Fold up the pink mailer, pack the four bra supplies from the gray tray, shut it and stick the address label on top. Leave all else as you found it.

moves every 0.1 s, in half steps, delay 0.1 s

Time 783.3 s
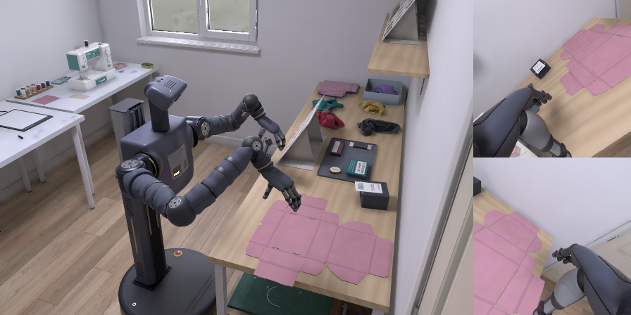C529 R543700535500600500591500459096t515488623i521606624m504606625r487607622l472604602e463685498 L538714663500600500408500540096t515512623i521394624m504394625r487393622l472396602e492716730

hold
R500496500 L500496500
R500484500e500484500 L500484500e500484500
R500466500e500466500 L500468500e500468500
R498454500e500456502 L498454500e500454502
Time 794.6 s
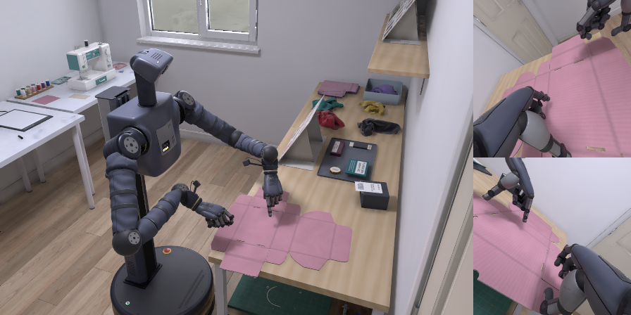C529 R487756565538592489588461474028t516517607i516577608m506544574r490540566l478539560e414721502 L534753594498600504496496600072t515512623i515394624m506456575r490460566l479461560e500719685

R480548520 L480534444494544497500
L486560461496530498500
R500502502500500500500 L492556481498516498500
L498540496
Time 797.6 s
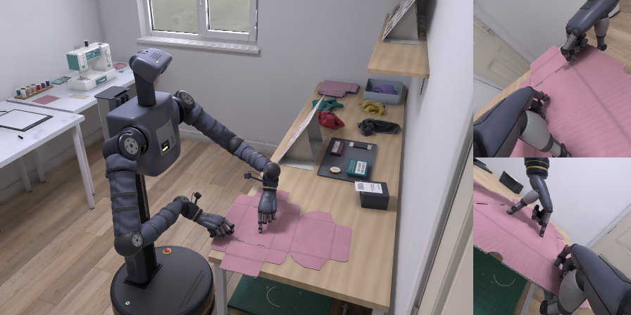C529 R491768566541590488586457474028t516517607i516577608m506544574r490540566l478539560e414724505 L531764584501600500521500598073t516513623i516394624m506456575r490460566l479461560e499722675

R522454516497500492500
R530456519499500492500 Lt500489503
R538458520497500492500e536504516
R544460517497500490500t502502499e540502516 Li500498499
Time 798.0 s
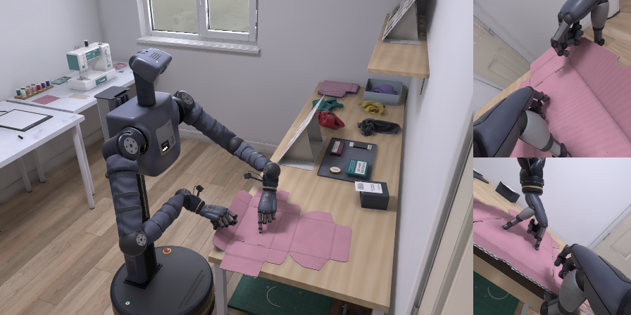C529 R495758569547587486584451475030t515516607i516577608m506544574r490540566l478539560e418726507 L530764584501600500521500598073t515513623i515395624m506456575r490460566l479461560e499722675

R548464511497502490500e536502516
R551470502499502490500t502502498e531498511
R554478494499500490500
R557488485497500488500t502503498 Lt501488503
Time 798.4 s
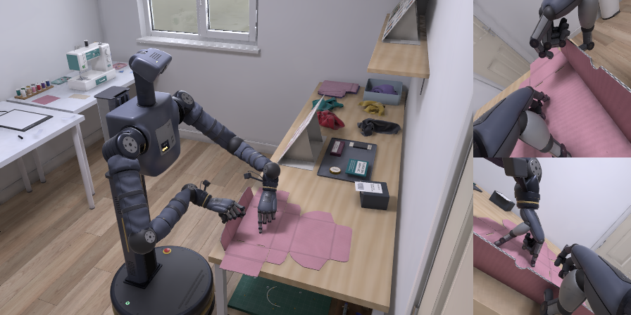C529 R504751571553583484580445476029t516516607i516577608m506544574r490540566l478539560e425726510 L530764584502600500521500598073t515513623i515395624m506456575r490460566l479461560e499722675

R558498481497500488500
R558510481497500490500
R554522482497500490500t500501499e517496504
R543524485
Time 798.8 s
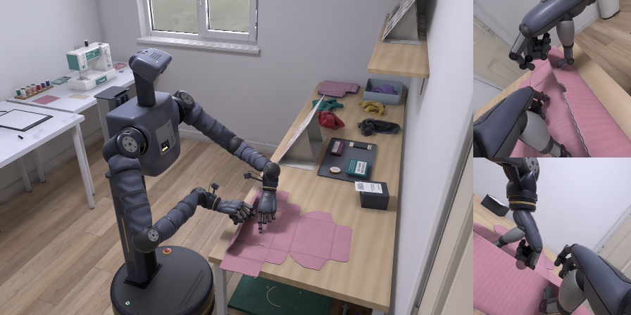C529 R515751568559578482575438478027t517518606i516577608m506544574r490540566l478539560e428725511 L530764584502600500521500598073t515513623i515394624m506456575r490460566l479461560e499722675

R525514491t499500500 Li500497498
Rt499499500 Lt501488503
L500530504500500504500i501497498
Rt499499500 Li501497498
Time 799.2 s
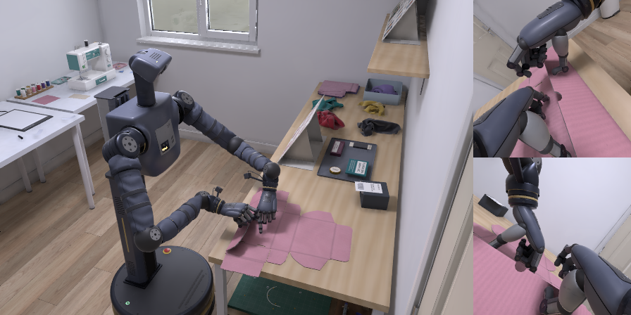C529 R519753567561577482574436478027t516518606i516577608m506544574r490540566l478539560e430724511 L531764584501600500521500598072t515512623i514394623m506456575r490460566l479461560e499722675

Rt499499500 Lt501488503
R492494499501496508500 Li501496498
R464470506504486522500t500498500
R447460508506476536500t500498500 Li501496498
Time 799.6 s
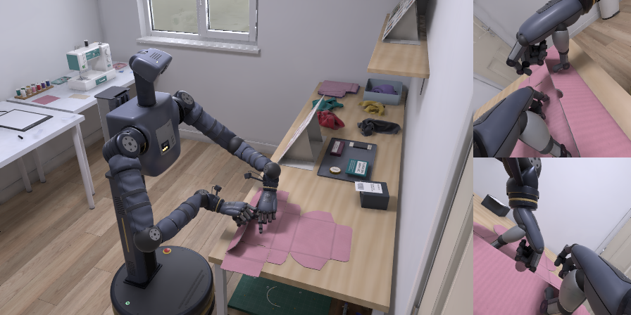C529 R515750568556582486579442481028t516517606i516577608m506544574r490540566l478539560e429722508 L531764584501600500521500598072t515512623i515393623m506456575r490460566l479461560e499722675

R444466506505466542500e491438443 Li501496498
R448480500501460540500e489426439
R450492488498458538500
R451498473496456537500t500501500 Li501495498
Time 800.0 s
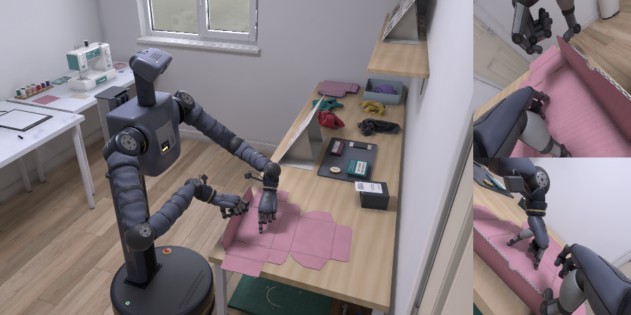C529 R503745569535594497594465501029t516516607i516577608m506544574r490540566l478539560e427712499 L531764584501600500521500598073t516512623i515393623m506456575r490460566l479461560e499722675

R447504462492452535500 Lt500489503
R443508456492452533500 Lt500490503
R437510455491452531500 Lt500491502
R433512457491452529500 Li501496498
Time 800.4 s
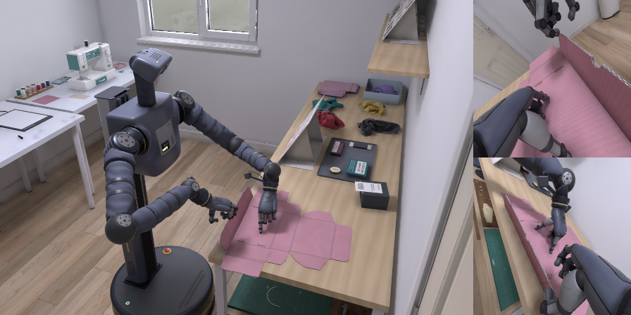C529 R489745561511599499593490536028t516517607i516577608m506544574r490540566l478539560e418694487 L531764584501600500521499598073t515512623i515393623m506456575r490460566l479461560e499722675

R431520460491450527500
R437534463491448525500
R452552463488448521500t500499500 Lt499492502
R469566461488448515500 Lt499493502
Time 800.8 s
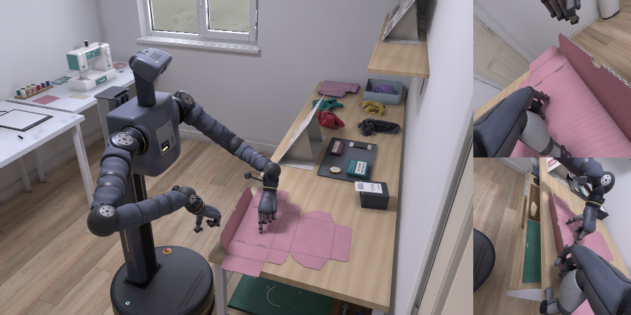C529 R472753552493599490569512572028t516517607i516577608m506544574r490540566l478539560e408682482 L531764584501600500521500598073t515513623i515393623m506456575r490460566l479461560e499722675

R487574459487446512500
R511558456491456509500e533506506 L498530504t499493501
R543528455e533498504 Li501495497
R566508460e537498506
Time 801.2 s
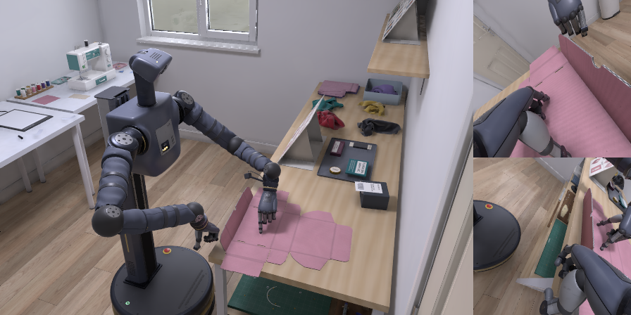C529 R472764544491598482545521587029t516516607i516577608m506544574r490540566l478539560e411683483 L531764584501600500521500598074t515513622i515393623m506456575r490460566l479461560e499722675

R575502471 Lt499494501
R581502483
R584502494l501500500 Lt499495501
R581502507
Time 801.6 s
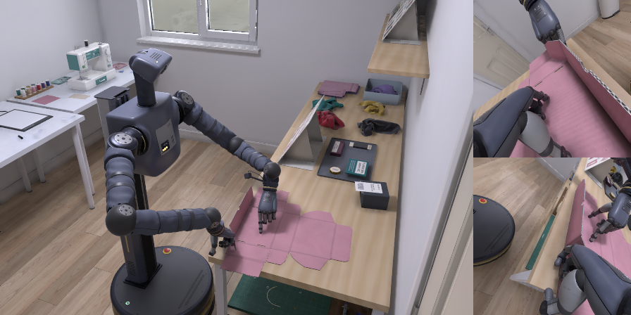C529 R490764539491598482545521587029t516516607i516577608m506544574r490540566l479539560e424685486 L531764584501600501521499598073t515513622i515392623m506456575r490460566l479461560e499722675

R577502519
R563500539500500500500
R539502560 Li502495498
R508504570e538500520
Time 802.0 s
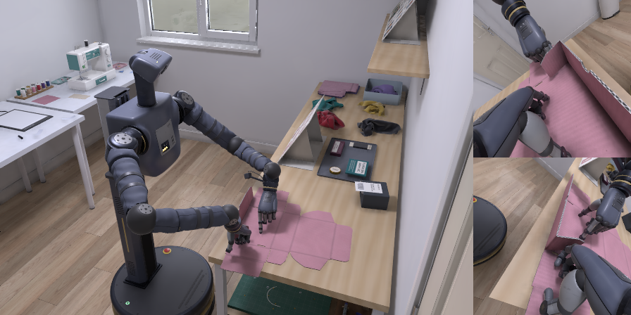C529 R502764545490598482544521587028t516516607i516576608m506544574r490540566l479539560e434687490 L531764584501600500521499598073t515513622i515393623m506456575r490460566l479461560e499722675

R480502569i500501500e521498512
R486500534
R518500480i500501500
R533496440 Li501496498
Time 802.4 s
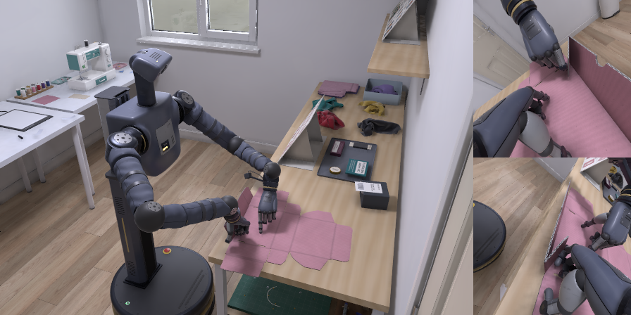C529 R501763555491598481544521587029t516516607i516577608m506544574r490540566l479539560e440687493 L531764584501600501521499598073t515512622i515392623m506456575r490460566l479461560e499721675

R517494422
R487494423
R459494436
R481496454501502494500i500499500
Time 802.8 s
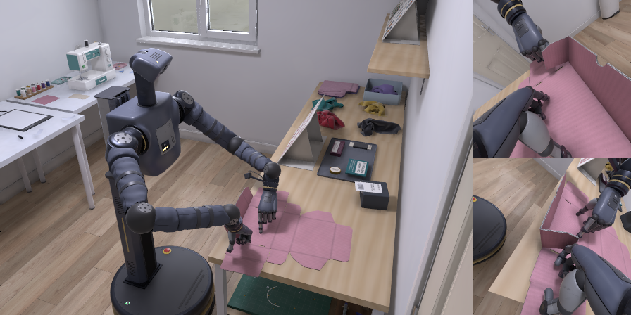C529 R501762540491598481544521587029t516516607i516578608m506544574r490540566l479539560e434686490 L531764584501600500521499598073t515512623i515393623m506456575r490460566l479461560e499721675

R545502471504510483500
R592508479505516477500e523510511
R607512482505518475500e536514518
R609510482505518473500e534520520
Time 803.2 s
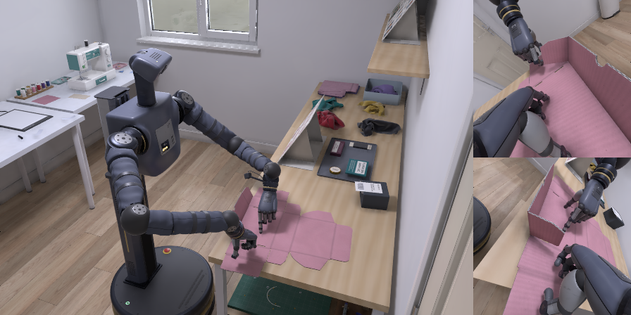C529 R514762533504599485555510583029t516516607i516577608m506544574r490540566l479539560e433687490 L531764584501600500521499598073t515512623i515393623m506456575r490460566l479461560e499722675

R605510482507516473500e535526524
R605510482507516473500
R607512482507518473500
R583510487503514477500
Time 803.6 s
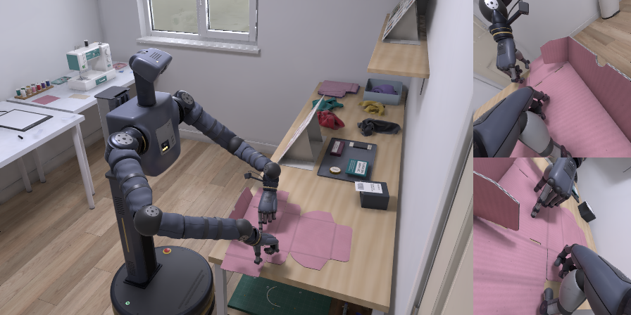C529 R535763530520597488565496576029t516516607i516577608m506544574r490540566l479539560e439691494 L531764584501600500521499598073t515512623i515393623m506456575r490460566l479461560e499722675

R542508493
hold
hold
hold
